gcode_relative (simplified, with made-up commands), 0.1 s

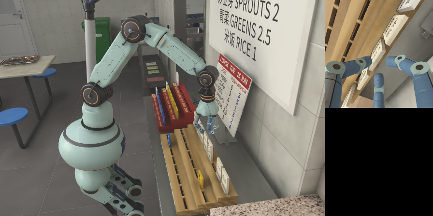R 448 -233 174, 0 0 -100, 100 0 0, 28, tips 0 -22 146, 19 11 146, -19 11 146. Base. Camera 170 -1198 815, 8 88 -46, 99 -12 -6

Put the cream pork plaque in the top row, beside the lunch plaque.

G91 G1 X0.0 Y0.3 Z-7.6 A0.0 B0.0 C0.0 S20.4
